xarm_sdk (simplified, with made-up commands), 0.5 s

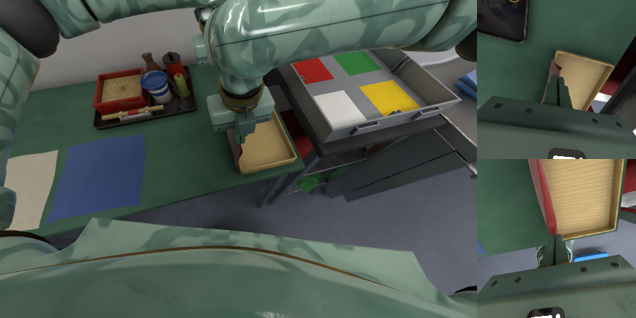R 384 24 122, 0 1 -100, 35 -94 -1, 2. L 565 91 121, -1 -1 -100, 37 -93 0, 2. Base. Head 6 64. Camera 177 6 440, 43 4 -90, 10 -100 0
right.set_servo_cartesian([384.1, 24.4, 121.8, -179.4, -0.3, 20.7])
right.set_gripper_position(14)
left.set_servo_cartesian([565.1, 90.8, 120.9, 180.0, 0.8, 21.7])
left.set_gripper_position(15)
base.move(0.0, 0.0, 0.0)
head.move(5.6, 64.2)

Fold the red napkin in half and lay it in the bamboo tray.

right.set_servo_cartesian([398.9, -13.6, 107.9, -179.6, -0.2, 20.7])
right.set_gripper_position(6)
left.set_servo_cartesian([579.9, 52.9, 107.0, 179.8, 0.6, 21.7])
left.set_gripper_position(10)
head.move(5.6, 64.1)
